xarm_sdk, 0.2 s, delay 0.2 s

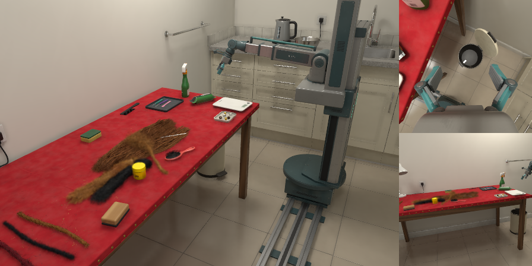R 766 25 874, 43 24 -87, 47 -88 -2, 96. Base. Camera -270 2171 1539, 44 -78 -44, -88 -48 -2
arm.set_servo_cartesian([766.4, 25.3, 874.1, -179.0, -29.2, 27.2])
arm.set_gripper_position(850)
base.move(0.0, 0.0, 0.0)

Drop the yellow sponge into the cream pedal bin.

arm.set_servo_cartesian([747.5, 30.6, 905.5, -180.0, -28.2, 33.2])
base.move(0.0, 0.2, 0.0)
